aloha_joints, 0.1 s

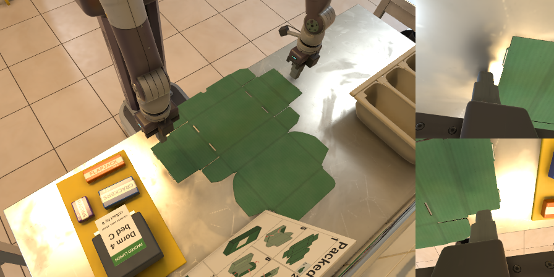R joints 5 45 20 91 -1 24 -5, 474 -224 83, -1 -1 -100, 3 -100 1, 0. L joints 12 59 19 76 -2 26 -9, 497 286 22, -1 1 -100, 3 -100 -1, 0. Torso joints 833. Base. Camera 839 -371 776, -36 31 -88, 60 80 4
[0.212, 1.028, 0.335, 1.335, -0.029, 0.446, -0.153, 0.00, 0.082, 0.792, 0.351, 1.582, -0.018, 0.419, -0.093, 0.00, 0.833, 0.000, 0.000, 0.000]

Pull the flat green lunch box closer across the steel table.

[0.213, 1.025, 0.338, 1.338, -0.031, 0.440, -0.152, 0.00, 0.159, 0.971, 0.310, 1.396, -0.035, 0.462, -0.161, 0.00, 0.833, 0.000, 0.000, 0.000]
